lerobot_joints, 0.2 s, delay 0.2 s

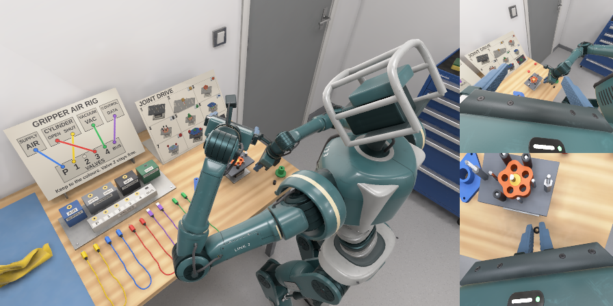R joints 61 22 -84 114 -141 84 63, 415 10 863, 41 19 -89, 43 -90 0, 13. L joints 50 67 17 129 -64 87 -1, 317 238 1285, 57 -70 -43, -81 -54 -21, 110. Torso joints 394. Base. Camera -155 669 1818, 53 -46 -71, -64 -76 2
{"right_j1.pos": 61.1, "right_j2.pos": 22.5, "right_j3.pos": -84.1, "right_j4.pos": 114.4, "right_j5.pos": -140.5, "right_j6.pos": 83.9, "right_j7.pos": 63.5, "right_grip.pos": 12, "left_j1.pos": 50.2, "left_j2.pos": 67.4, "left_j3.pos": 16.7, "left_j4.pos": 129.4, "left_j5.pos": -64.4, "left_j6.pos": 87.2, "left_j7.pos": -0.5, "left_grip.pos": 100, "t1.pos": 393.5, "forward.pos": 0.0, "left.pos": 0.0, "turn_left.pos": 0.0}

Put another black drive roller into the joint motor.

{"right_j1.pos": 68.4, "right_j2.pos": 16.9, "right_j3.pos": -78.1, "right_j4.pos": 108.0, "right_j5.pos": -130.8, "right_j6.pos": 86.4, "right_j7.pos": 56.1, "right_grip.pos": 0, "left_j1.pos": 50.3, "left_j2.pos": 67.4, "left_j3.pos": 16.6, "left_j4.pos": 129.4, "left_j5.pos": -64.4, "left_j6.pos": 87.1, "left_j7.pos": -0.5, "left_grip.pos": 100, "t1.pos": 393.5, "forward.pos": 0.0, "left.pos": 0.1, "turn_left.pos": 0.0}
